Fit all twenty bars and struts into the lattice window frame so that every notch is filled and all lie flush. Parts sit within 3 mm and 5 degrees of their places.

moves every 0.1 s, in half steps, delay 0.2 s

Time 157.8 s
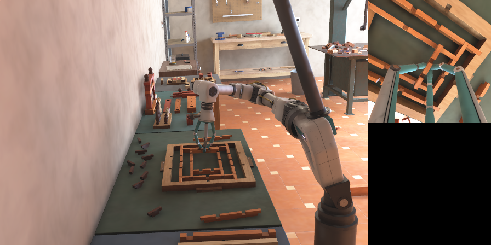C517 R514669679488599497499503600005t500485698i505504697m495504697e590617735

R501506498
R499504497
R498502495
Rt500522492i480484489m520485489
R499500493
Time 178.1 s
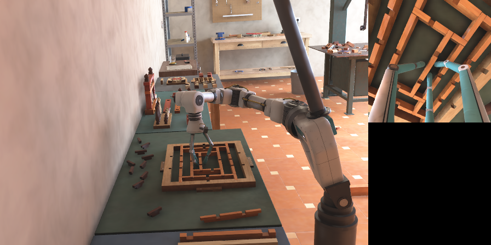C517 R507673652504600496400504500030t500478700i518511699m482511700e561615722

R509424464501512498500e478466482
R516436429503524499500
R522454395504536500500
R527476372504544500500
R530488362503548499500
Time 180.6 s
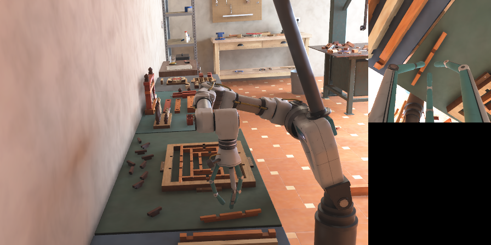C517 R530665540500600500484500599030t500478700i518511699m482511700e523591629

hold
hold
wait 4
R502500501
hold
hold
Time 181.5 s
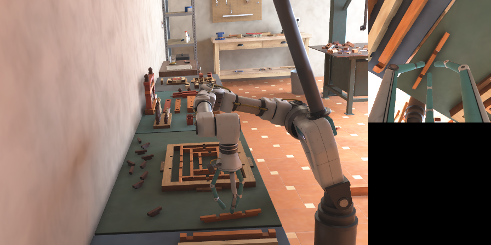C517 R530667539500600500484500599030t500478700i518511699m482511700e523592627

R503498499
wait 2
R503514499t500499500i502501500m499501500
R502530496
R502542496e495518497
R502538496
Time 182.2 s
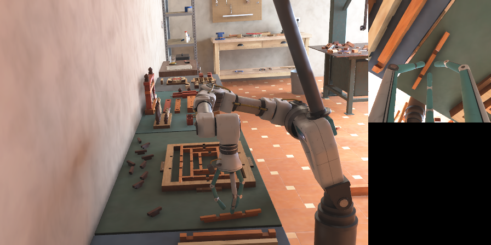C517 R530669539500600500484500599031t500478700i519511700m481511700e523593628

R503526499
hold
hold
hold
hold
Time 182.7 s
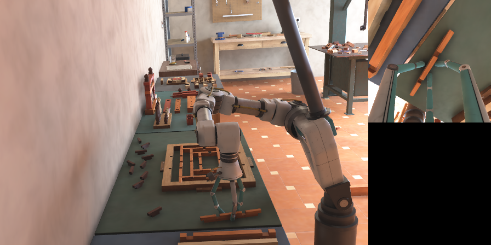C517 R530675539500600500484500599033t500477700i520512700m481511700e522595627

Rt500506500i495497500m505497500
Rt500512500i490494500m510494500
Rt500512500i490494500m511494500
Rt500504499i496498499m505497499
Rt500511495i488492494m512492494
Rt500520491i479486489m521485489
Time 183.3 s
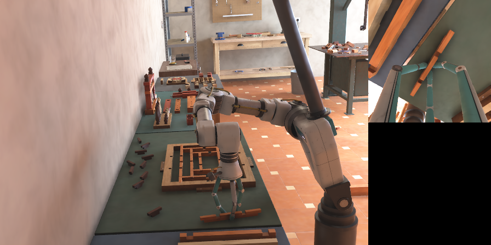C517 R530675539500600500484500599015t500486701i512508700m489508700e522595627

Rt500523490i477484488m523483488
Rt500525490i482483491m518482490
R503488499i484483491m517482490
R503470499t500523491i484482491m516481490
R502446505500504500500i485481491m516480490
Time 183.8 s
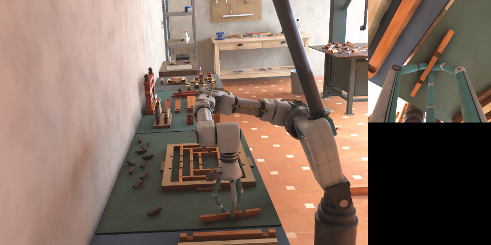C517 R530675539500600500484500599006t500488699i505507697m496507697e522595627

R501424516500508500500
R498424539502520501500i486481491m515480490
R496438570502532501500
R495462594502542501500i487481492m514480491
R495480607500546500500
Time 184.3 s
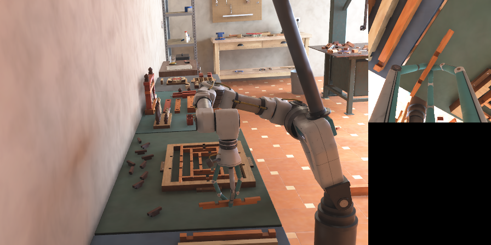C517 R530663543500600500491500600006t500487699i505506697m496506697e523590630

R495492612500548500500i488480492m513479491
R495498612500550500500e513490615
R495498612502550501500
R495498612502550501500t500526490i489481492m511479491
R494498609502550501500
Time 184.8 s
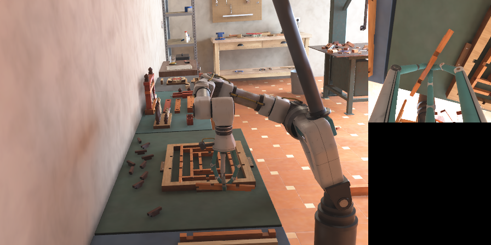C517 R528660568499600500528501596005t500486699i505505697m496505697e525585657

R493498611500550500500i491480493m510479492
R494498609499548502500
R496496610501548503500t500525491i479486489m521486489e546506613
R496498610501548503500e552504605
R493498611502550501500e558506606
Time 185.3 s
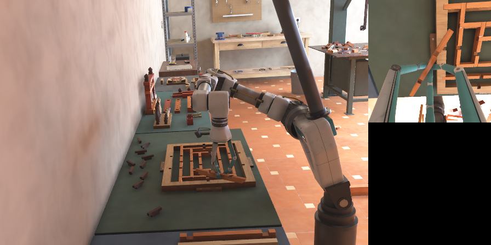C517 R526660591498600499560502580006t500486699i505505697m496505697e533585680

R493498611500550500500i480484488m521483488
R495498612500550500500
R496498610500550500500
R496496610500550500500
R496496610500550500500
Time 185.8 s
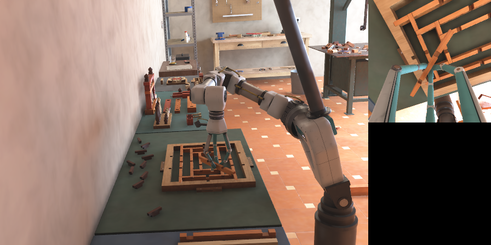C517 R524660615497600500584503553006t500487699i504506697m496506697e546588702

R493498611501548503500e581528584
R494498609501548503500e582528578
R495498607501548503500e584530570
R495504598500544500500e575534561
R496514588500540500500
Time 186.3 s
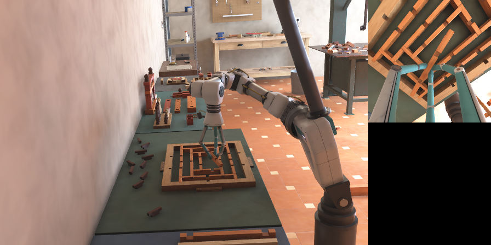C517 R523660636496600500597504524006t500487699i504506697m496506697e559592716

R496524565500530500500
R499530542502520501500
R501526521502510501500
R501516507
hold
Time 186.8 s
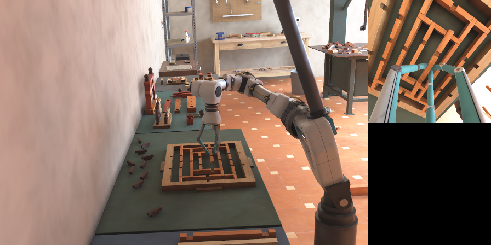C517 R522664652496600500600504500006t500487699i504506697m496506697e571599726

hold
Rt500523491i480483488m520482488
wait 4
R502496496
hold
hold
R503504499
R504510500501500498500
R504516500
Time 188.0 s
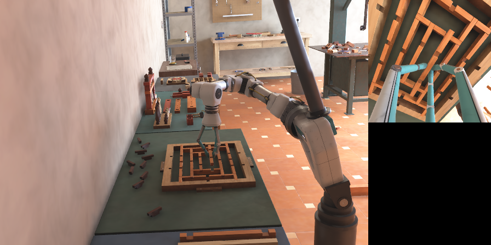C517 R522666652496600501600504500005t500487699i504506697m496506697e572600726

R504514500
R504512497
R503508495
R502504492
R502502492
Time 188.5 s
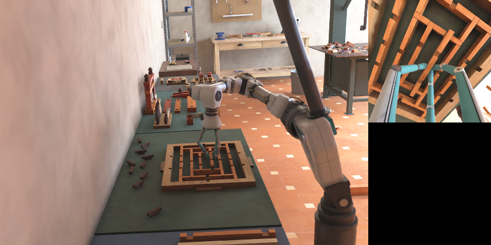C517 R522669652497600501600503500005t500487699i504506697m496506697e572601726

R503504495
R503506499
R502506501i481482488m519481488
R502506501t500524491i480485489m521484488
R500502500
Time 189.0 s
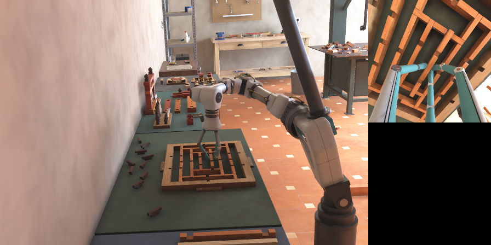C517 R522670652497600501600503500005t500487699i504506697m496506697e571602726

R498500499
R496498500
hold
R499498497
R500500496
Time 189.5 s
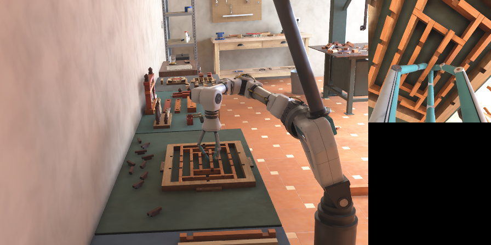C517 R522671652497600501600503500006t500487699i504506697m496506697e571602726

R503500495
hold
R506498496
R506500496
R504502500
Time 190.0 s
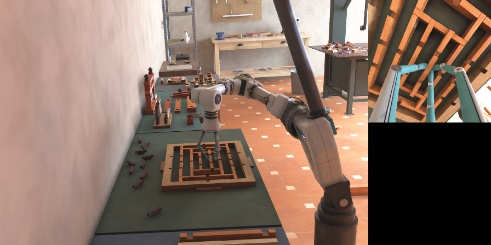C517 R522672652497600501600503500006t500487699i504506697m496506697e571602726

R502504501
R502504501
R501506498
hold
hold
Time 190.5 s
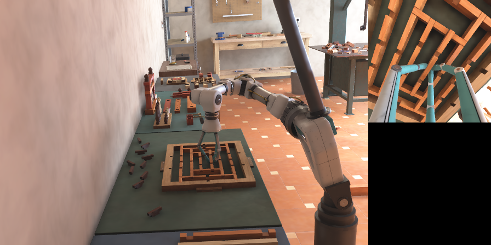C517 R522673652497600501600503500006t500487699i504506697m496506697e571603727

hold
hold
Rt500512496i490492495m511492495
Rt500501500i500500501m500500501
Rt500499500i501500500m499500500
Rt500499500i501500500m499500500
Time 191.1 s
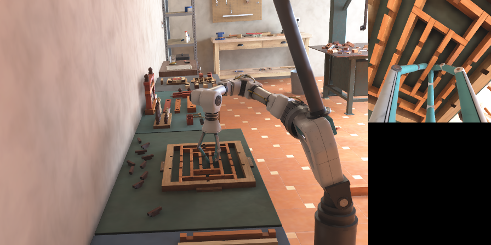C517 R522673652497600501600503500006t500487699i504506697m496506697e571603726

Rt500498499i501500499m498500499
Rt500498499i502501499m498501499
Rt500494500i509503501m491503501
Ri510503502m490503502
Rt500498501
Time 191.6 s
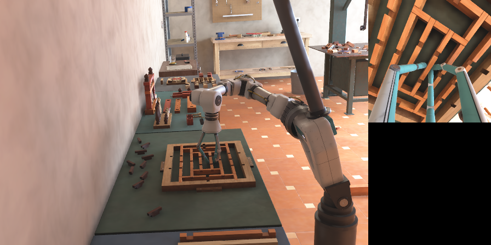C517 R522673652497600501600503500013t500483698i507508697m493508697e571603726

Ri504500501
Rm498500500
hold
Ri501500500
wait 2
R504496497t500499500i501501500m499500500
R504492497
R504476497
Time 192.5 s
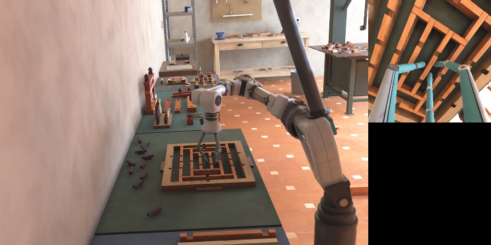C517 R522673652497600501600503500028t500480699i517510699m483511699e571603726

R501460498e506486501
R492438503500504500500e505480498
R478428507500510500500e500474496
R447434516500522500500
R419452526498534499500
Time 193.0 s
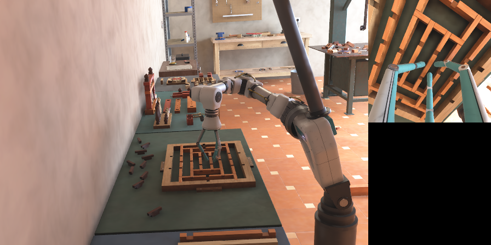C517 R522668652497600501600503499029t500479700i518511699m482511699e571601726

R397474535498542499500
R388488539498546499500
R388494539500546500500e458490472
R386496538500546500500
R386496538500546500500
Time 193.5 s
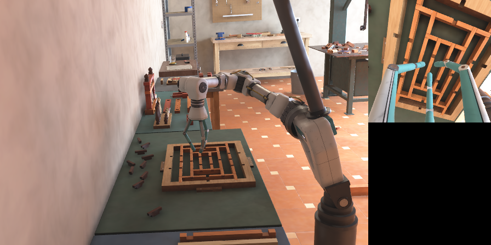C517 R503659659498600500596502473029t500479700i518511699m482511699e565597721

R386498538500548500500
R386498538500548500500
R388498539501546503500
R388496539501546503500
R388496539501546503500e437496439
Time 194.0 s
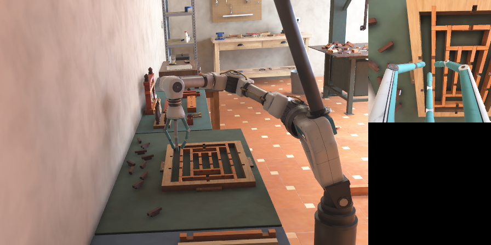C517 R479659667500600500582500442029t500479700i518511699m482511699e554595713

R390498536500546500500
R395502534502544501500
R408510531502538501500
R424518526501532503500
R451526517501522503500
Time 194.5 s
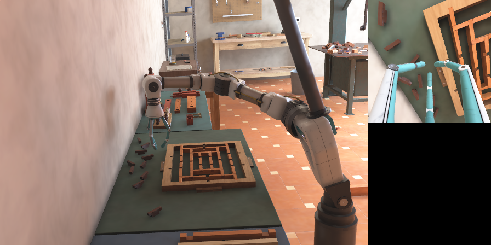C517 R455660675501600500559499419029t500479700i518511699m482511699e540595699

R472528511
R489520503502506501500
hold
hold
hold
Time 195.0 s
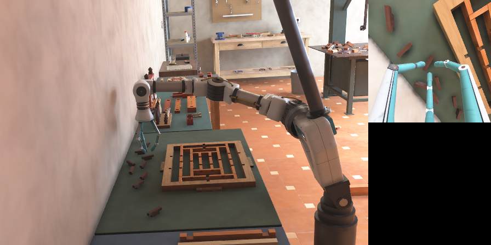C517 R446665679500600500548500412029t500479700i518511699m482511699e535599693

R503514499t500498500i502501500m498501500
R504532500
R504542500
R503538499
R504522497499500502500
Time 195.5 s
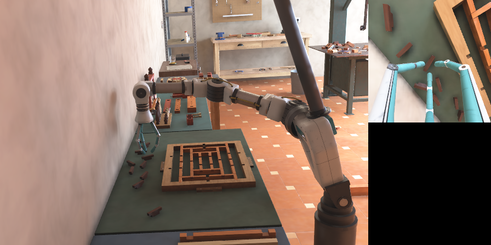C517 R446668679500600500548500412033t500477700i520512699m480511699e535601694

R504510497
hold
hold
hold
Rt500506500i496497500m505497500
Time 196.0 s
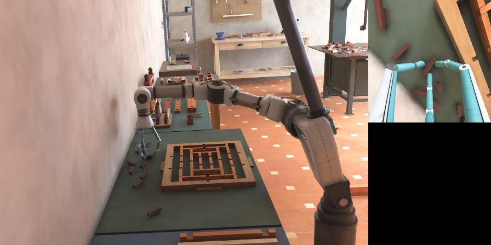C517 R446673679500600500548500412033t500477700i520512699m480512699e536602695

Rt500511500i491495500m509495500
Rt500512500i490494500m510494500
Rt500501500i499499500m502499500
Rt500507497i493495497m508495497
Rt500516493i483489491m517489491
Rt500523490i473484486m527484486
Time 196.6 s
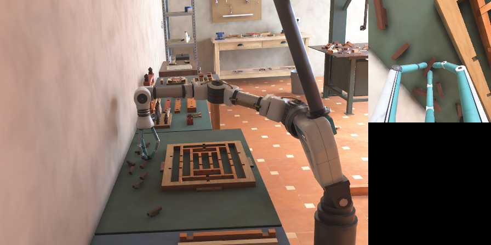C517 R446672679500600500548500412016t500485700i512508699m488508699e536602695

Rt500522491i480485490m520484489
Rt500524491i484484492m516483492
Rt500523492
R504486497t500522492i485483492m515482492
R504468497
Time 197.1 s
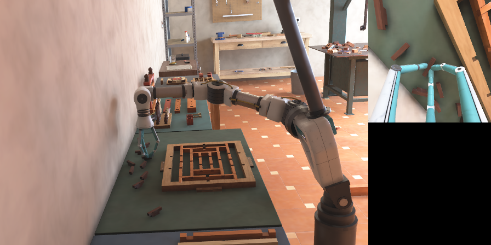C517 R446673679500600500548500412006t500488698i505507696m496507696e536602695

R511444497t500523491i485482491m514481491
R522424493502504501500
R549422487502510501500i486482491
R585436478502518501500m513481491
R617460472503524499500i487481492
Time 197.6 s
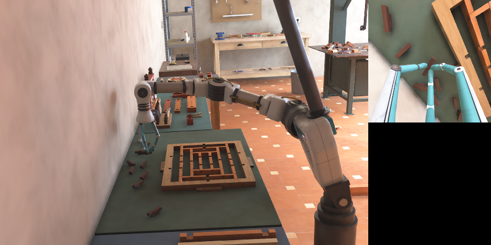C517 R449662678499600500546501411006t500487699i505506697m496506697e538597696

R635480468501528498500e578484580
R641492466501530498500i488481492m512480492e583488576
R642496464501530498500e579500570
R642496464501530498500e574506562
R643496463501530498500t500525490i489482492m511480491e570510556
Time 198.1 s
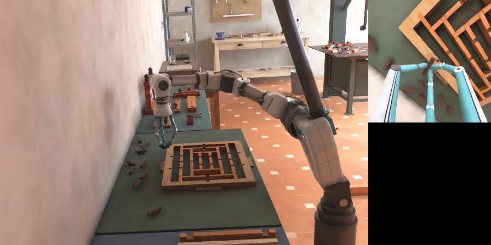C517 R472658673499600502531502405005t500486699i505505697m496505697e551593710

R640500464501530498500e568512551
R639502465501528498500i490481492m510480492e563514543
R628506469501526498500e557516538
R611516471501522498500m509480492e546514528
R583524477501518498500e532516521
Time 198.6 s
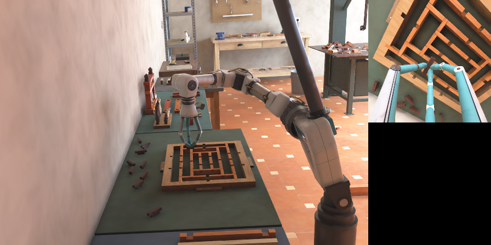C517 R503658665498600504508504400005t500486699i505504697m496505697e569594723

R555530485501512498500i491481493m508480493
R530526490
hold
Ri492481494m507479493
hold
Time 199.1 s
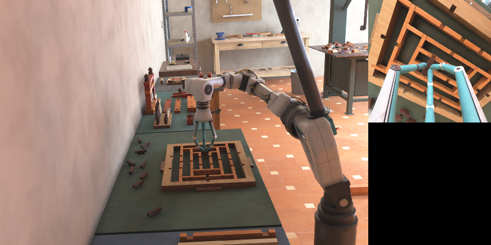C517 R515663663499600504500504400005t500485699i505504697m496504697e574596726

R503498499
hold
R501498498
R498500495499502493500
R496502491500502487500
R496508491501502485500
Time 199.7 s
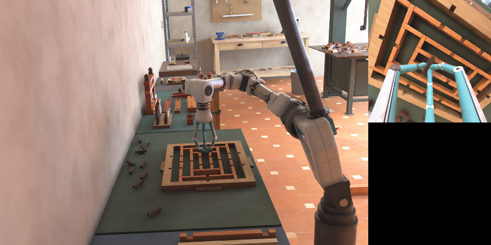C517 R515664663500600504500504400005t500485699i505504697m495504697e574597726

R497512492501500489500t500525491i480487489m520487489
R500514496
R502510496
R499506497
R497504496
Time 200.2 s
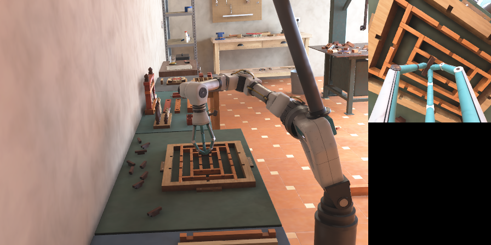C517 R515666661508600504499504400005t500486699i504505697m496506697e569597724

R496504498
R501508498t500523491i481485488m519484488
R503508499
R507508499
R506506501499502502500
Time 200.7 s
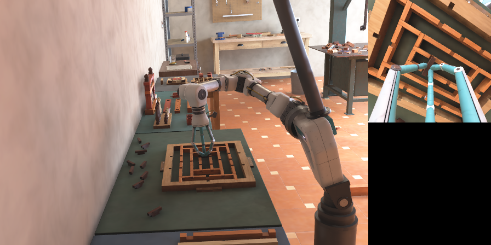C517 R514668661508600504499504400005t500486699i504505697m496506697e569597724

R505502503i481486489m519485489
R503500504
R503500504
R502500501501496503500
R501500498502492505500
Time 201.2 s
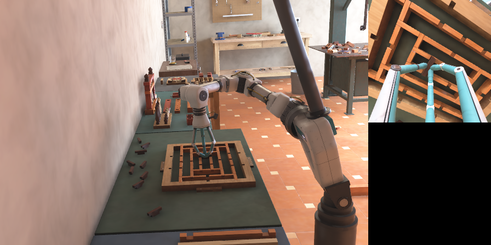C517 R515669662507600504498504400005t500487698i504506696m496506697e570598725

R500500496501496507500
R501500494500502504500
R501498494501508503500
R501498494501510503500
R503500495500506504500
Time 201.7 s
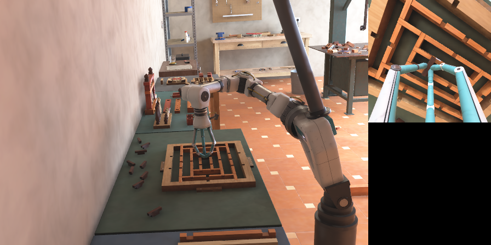C517 R514670662504600504500504400005t500487698i504506696m496506697e571599725

R505502498499502506500
R507504499499498506500
R507506499500496504500
R505504498500496504500
R503502499
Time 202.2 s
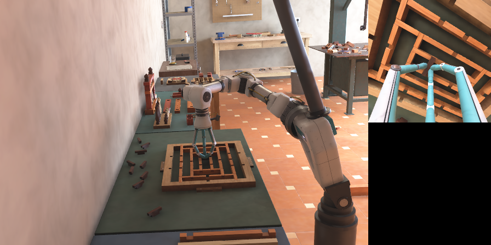C517 R515671662501600504497504400005t500487698i504506696m496506697e572599726

hold
hold
hold
Rt500517494i488490494m512489494
Rt500513496i493493496m507492496
Rt500509497i497495498m503495498
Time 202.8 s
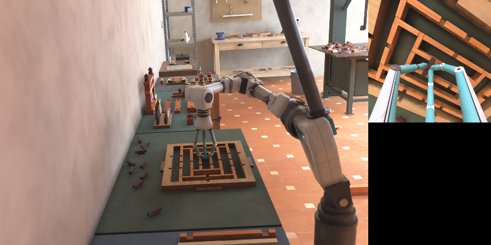C517 R515671662499600504498504400006t500487698i504506697m496506697e573600727

R502498496t500507498i500497499m500496499
R502496496494500499500t500505499i502497500m499497500
R502496501478500500500t500504500i503498501m497497501
R502494505464500500500t500504499i503499501m497498501
R503496511457500501500t500504499i503500501m497499501
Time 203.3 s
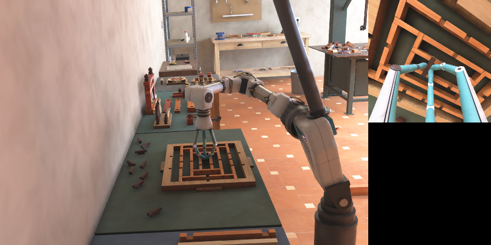C517 R515671662500600500498500400009t500485699i507506697m494506697e574601728

R503496513455500500500t500503499i503500501m497500500
R501496512454500501500i503500501
R502496510462500501500t500502500
R502496505m499500500
Rt500501500
